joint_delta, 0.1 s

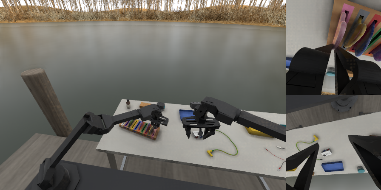R joints 53 3 89 -3 89 49, 292 -182 1040, 3 -5 -100, -7 100 -5, 66. L joints 52 46 49 -10 70 38, 456 9 902, 28 -10 -95, 29 96 -2, 5. Camera -120 14 1526, 83 13 -55, 16 -99 0

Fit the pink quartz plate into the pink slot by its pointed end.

L500495512498485501496
